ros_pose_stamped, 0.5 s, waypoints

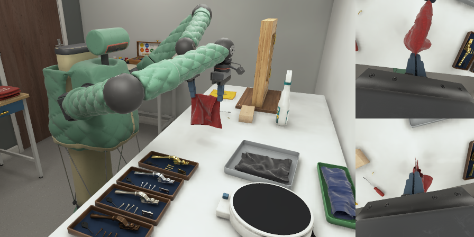R 682 3 196, 0 0 -100, -1 -100 0, 2. L 555 5 194, 21 0 -98, 0 -100 0, 2. Base. Camera 1003 -1059 558, -41 83 -39, 90 45 0
right_pose: {position: {x: 0.6819, y: 0.0033, z: 0.1955}, orientation: {x: 1.000, y: -0.004, z: 0.000, w: 0.000}}
right_gripper: {position: 0.0019}
left_pose: {position: {x: 0.5547, y: 0.0049, z: 0.1939}, orientation: {x: -0.994, y: 0.002, z: -0.105, w: 0.000}}
left_gripper: {position: 0.0020}
base: {forward: 0.0000, left: 0.0000, turn_left: 0.000}

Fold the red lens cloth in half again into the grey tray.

right_pose: {position: {x: 0.7337, y: -0.0301, z: 0.2078}, orientation: {x: 1.000, y: -0.005, z: 0.000, w: -0.002}}
right_gripper: {position: 0.0026}
left_pose: {position: {x: 0.6064, y: -0.0286, z: 0.2065}, orientation: {x: -0.994, y: 0.000, z: -0.106, w: 0.001}}
left_gripper: {position: 0.0023}
base: {forward: -0.0001, left: 0.0001, turn_left: 0.000}
